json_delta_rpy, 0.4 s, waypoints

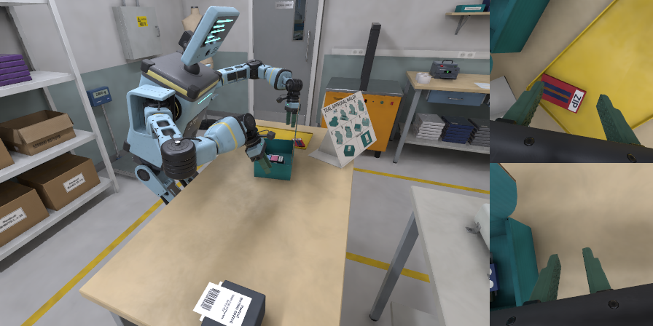R 498 -224 114, 47 1 -88, 1 -100 -1, 30. L 554 262 114, -1 -21 -98, -39 90 -19, 71. Base. Camera 609 -1078 650, -20 84 -51, 97 22 -2

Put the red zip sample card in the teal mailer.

{"right": {"position": {"x": -0.1, "y": 0.1, "z": -0.4}}, "left": {"position": {"x": 23.1, "y": -3.0, "z": -19.6}, "rotation": {"roll": 0.2, "pitch": 7.5, "yaw": 37.5}}, "base": {"forward": 0.1, "left": 0.0, "turn_left": 0.0}}
